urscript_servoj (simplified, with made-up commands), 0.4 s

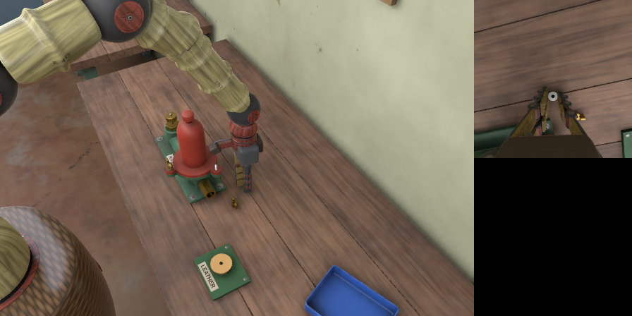R joints 9 40 30 78 0 31 21, 646 -97 20, 0 0 -100, -51 -86 0, 19. Torso joints 356. Camera 100 -603 902, 49 48 -72, 67 -74 -3
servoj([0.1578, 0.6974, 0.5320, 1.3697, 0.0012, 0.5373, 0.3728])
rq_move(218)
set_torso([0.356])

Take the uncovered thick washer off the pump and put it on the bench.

servoj([0.1573, 0.7009, 0.5316, 1.3666, 0.0008, 0.5377, 0.3736])
rq_move(198)
